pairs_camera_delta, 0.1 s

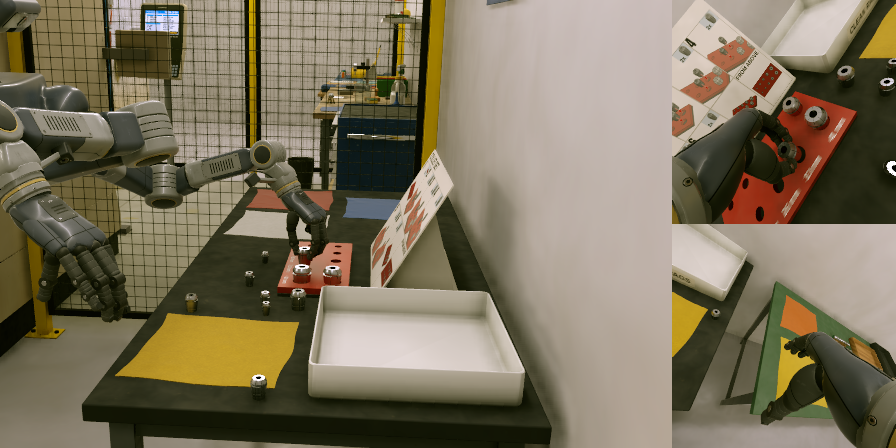R -323 96 887, -2 96 27, 94 11 -32, 96, tips 15 -12 123, 21 106 124, 4 106 125, -13 107 122, -28 104 102. L -70 62 1583, -3 96 27, -87 -16 47, 23, tips 15 -26 124, 24 -65 126, 6 -64 125, -10 -43 56, -22 -42 51. Base. Camera 554, 2 -96 -27

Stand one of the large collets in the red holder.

R: position x=+0 y=+0 z=+0 | L: position x=+0 y=+2 z=+0 rotation rx=+0.1 ry=-0.1 rz=-0.2 grip=-15 thumb thumb_x=+2 thumb_y=-21 thumb_z=-6 index index_x=-2 index_y=+12 index_z=-3 middle middle_x=-1 middle_y=+9 middle_z=-4 ring ring_x=+0 ring_y=+0 ring_z=+0 little little_x=+0 little_y=+0 little_z=+0 | base forward=+0 left=+0 turn_left=+0.0
